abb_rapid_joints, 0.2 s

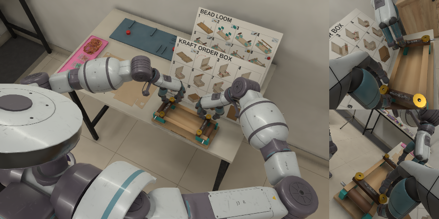R joints 74 52 -71 94 105 -68 -70, 636 -202 901, 1 1 -100, -18 98 1, 28, tips 21 34 153, 34 82 155, 9 82 155. L joints 62 35 -61 108 51 -64 10, 641 -10 900, -1 0 -100, -62 78 0, 28, tips 22 -34 153, 34 -81 154, 9 -82 154. Torso joints 525. Base. Camera -41 -398 2068, 45 28 -85, 47 -88 -5
T_ROB_R: MoveAbsJ [74.1,52.1,-70.8,94.1,105.2,-67.7,-69.8], vmax, fine, tool0;
T_ROB_R: g_MoveTo 27.9;
T_ROB_R: Set_thumb [20.7,33.6,153.0];
T_ROB_R: Set_index [33.8,81.7,154.6];
T_ROB_R: Set_middle [8.6,82.2,154.5];
T_ROB_L: MoveAbsJ [62.2,35.0,-60.9,107.8,51.0,-63.5,9.8], vmax, fine, tool0;
T_ROB_L: g_MoveTo 27.8;
T_ROB_L: Set_thumb [22.0,-33.6,153.0];
T_ROB_L: Set_index [33.9,-81.5,154.3];
T_ROB_L: Set_middle [9.2,-82.1,154.3];
Set_torso [525.2];
Set_base [0.0,0.0,0.0];

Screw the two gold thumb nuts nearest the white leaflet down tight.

T_ROB_R: MoveAbsJ [74.2,51.9,-71.0,93.9,105.1,-68.2,-69.8], vmax, fine, tool0;
T_ROB_R: g_MoveTo 28.0;
T_ROB_R: Set_thumb [20.5,32.9,152.9];
T_ROB_R: Set_index [33.8,82.2,154.7];
T_ROB_R: Set_middle [8.6,82.1,154.6];
T_ROB_L: MoveAbsJ [62.1,35.0,-60.8,107.9,50.3,-63.7,10.6], vmax, fine, tool0;
T_ROB_L: Set_thumb [22.0,-33.3,152.8];
T_ROB_L: Set_index [33.9,-81.6,154.2];
T_ROB_L: Set_middle [9.5,-82.1,154.3];
Set_base [0.1,0.1,0.0];
